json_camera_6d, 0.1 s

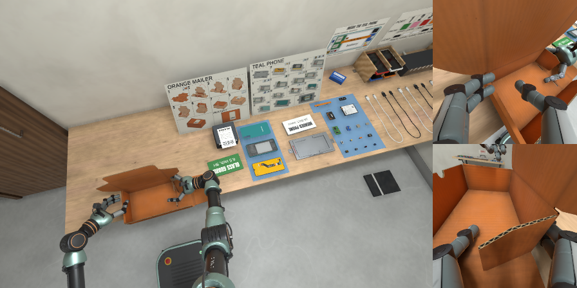R -242 230 1075, -92 25 29, -18 -95 24, 87, tips 0 -53 145, 12 51 146, -12 52 147. L -431 258 962, 36 -41 84, 93 24 -28, 33, tips 0 25 145, 12 -24 147, -12 -25 147. Base. Camera 1094, -3 -39 -92
{"right": {"position": [-0.242, 0.230, 1.075], "rotation": [-0.339, -0.167, -0.926, -0.184, -0.953, 0.240], "gripper": 0.087, "thumb": [0.000, -0.053, 0.145], "index": [0.012, 0.051, 0.146], "middle": [-0.012, 0.052, 0.147]}, "left": {"position": [-0.431, 0.258, 0.962], "rotation": [0.089, -0.878, -0.470, 0.930, 0.243, -0.277], "gripper": 0.033, "thumb": [0.000, 0.025, 0.145], "index": [0.012, -0.024, 0.147], "middle": [-0.012, -0.025, 0.147]}, "base": [0.000, 0.000, 0.000]}

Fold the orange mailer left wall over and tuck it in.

{"right": {"position": [-0.241, 0.235, 1.083], "rotation": [-0.350, -0.138, -0.927, -0.183, -0.960, 0.212], "gripper": 0.091, "thumb": [0.000, -0.057, 0.145], "index": [0.012, 0.050, 0.147], "middle": [-0.012, 0.051, 0.147]}, "left": {"position": [-0.420, 0.256, 0.959], "rotation": [0.320, -0.796, -0.514, 0.833, 0.495, -0.247], "gripper": 0.033, "thumb": [0.000, 0.026, 0.145], "index": [0.012, -0.025, 0.146], "middle": [-0.012, -0.024, 0.147]}, "base": [0.000, 0.000, 0.000]}
